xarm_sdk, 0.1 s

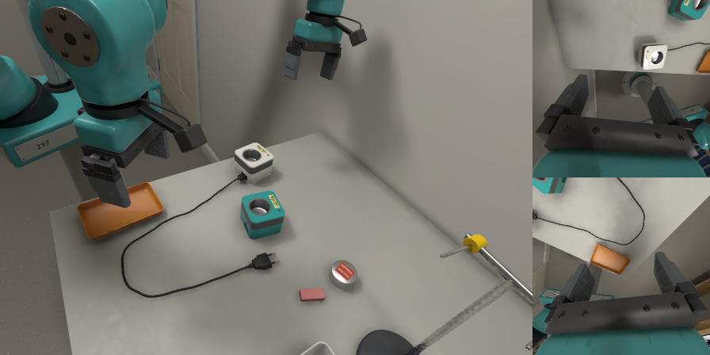R 650 -208 228, 2 2 -100, 35 -94 -1, 94. L 678 242 244, 8 -17 -98, -45 -88 12, 94. Camera 949 -379 524, -35 64 -68, 81 57 11
right.set_servo_cartesian([650.3, -208.4, 227.6, -179.4, -1.4, 20.3])
right.set_gripper_position(850)
left.set_servo_cartesian([677.9, 241.9, 243.7, 173.2, -8.5, -26.2])
left.set_gripper_position(850)

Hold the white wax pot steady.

right.set_servo_cartesian([641.6, -149.7, 199.6, -179.0, -2.8, 31.8])
right.set_gripper_position(760)
left.set_servo_cartesian([673.0, 225.2, 207.4, 170.9, -14.2, -40.8])
